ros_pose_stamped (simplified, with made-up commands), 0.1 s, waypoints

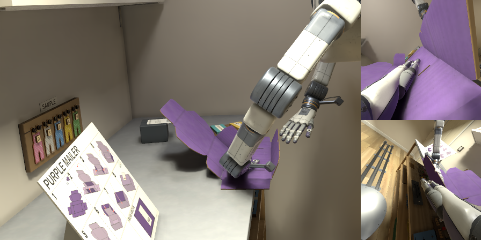R 166 -174 799, 13 14 -98, 46 87 18, 29, tips 55 104 74, 27 143 97, 4 153 102, -18 145 97, -40 123 85. L 371 73 748, 7 -43 -90, 6 90 -42, 29, tips 53 -105 74, 26 -144 96, 4 -154 101, -18 -145 98, -40 -122 85. Base. Camera 248 1558 1335, 21 -95 -23, -98 -19 -8
right_pose: {position: {x: 0.1660, y: -0.1741, z: 0.7993}, orientation: {x: 0.241, y: 0.966, z: 0.082, w: 0.045}}
right_gripper: {position: 0.0293}
right_thumb: {thumb_x: 0.0551, thumb_y: 0.1038, thumb_z: 0.0743}
right_index: {index_x: 0.0265, index_y: 0.1431, index_z: 0.0971}
right_middle: {middle_x: 0.0039, middle_y: 0.1533, middle_z: 0.1018}
right_ring: {ring_x: -0.0180, ring_y: 0.1450, ring_z: 0.0972}
right_little: {little_x: -0.0398, little_y: 0.1230, little_z: 0.0846}
left_pose: {position: {x: 0.3712, y: 0.0728, z: 0.7475}, orientation: {x: 0.023, y: 0.975, z: -0.218, w: 0.040}}
left_gripper: {position: 0.0290}
left_thumb: {thumb_x: 0.0532, thumb_y: -0.1050, thumb_z: 0.0739}
left_index: {index_x: 0.0260, index_y: -0.1439, index_z: 0.0962}
left_middle: {middle_x: 0.0041, middle_y: -0.1540, middle_z: 0.1012}
left_ring: {ring_x: -0.0179, ring_y: -0.1446, ring_z: 0.0975}
left_little: {little_x: -0.0399, little_y: -0.1225, little_z: 0.0848}
base: {forward: 0.0000, left: 0.0000, turn_left: 0.000}

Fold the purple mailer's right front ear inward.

right_pose: {position: {x: 0.1857, y: -0.2449, z: 0.7876}, orientation: {x: 0.126, y: 0.986, z: 0.109, w: 0.024}}
right_gripper: {position: 0.0298}
right_ring: {ring_x: -0.0181, ring_y: 0.1451, ring_z: 0.0971}
right_little: {little_x: -0.0395, little_y: 0.1225, little_z: 0.0854}
left_pose: {position: {x: 0.3738, y: 0.0754, z: 0.7354}, orientation: {x: 0.021, y: 0.980, z: -0.192, w: 0.054}}
left_gripper: {position: 0.0296}
left_thumb: {thumb_x: 0.0475, thumb_y: -0.1016, thumb_z: 0.0818}
left_index: {index_x: 0.0292, index_y: -0.1377, index_z: 0.1032}
left_middle: {middle_x: 0.0040, middle_y: -0.1534, middle_z: 0.1019}
left_ring: {ring_x: -0.0179, ring_y: -0.1445, ring_z: 0.0977}
